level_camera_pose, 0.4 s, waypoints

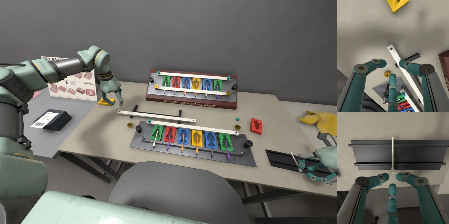R 561 489 138, 0 100 0, 72 0 -69, 19, tips 0 -18 146, 15 9 146, -15 9 145. L -289 424 478, 0 100 0, 15 0 99, 34, tips 0 25 147, 22 -12 147, -22 -12 147. Base. Camera 542, 0 73 69, 100 0 0
R640622285500600500572500431019t500500500i500500500m500500500 L428606370500600500515500599034t500500500i500500500m500500500 B500500500

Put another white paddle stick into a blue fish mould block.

R640629285500600500572500431019t500499501i501501500m499501500
